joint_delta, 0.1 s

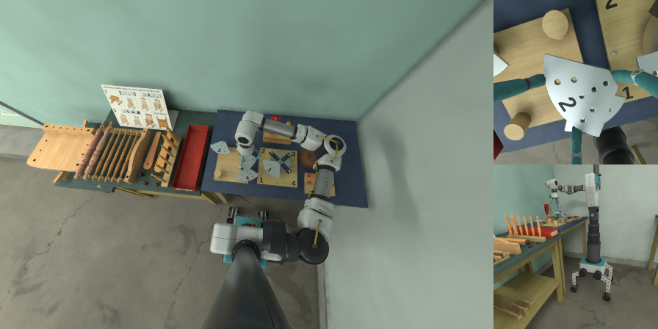R joints 91 20 -84 102 -90 95 38, 427 49 973, 0 0 -100, -72 -69 0, 96, tips 0 -50 199, 52 30 199, -44 27 199. Torso joints 351. Base. Camera 66 2 1850, 36 4 -93, 11 -99 0

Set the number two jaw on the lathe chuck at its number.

R504577507503505510641485t501514499i473484497m517496498 B500500500
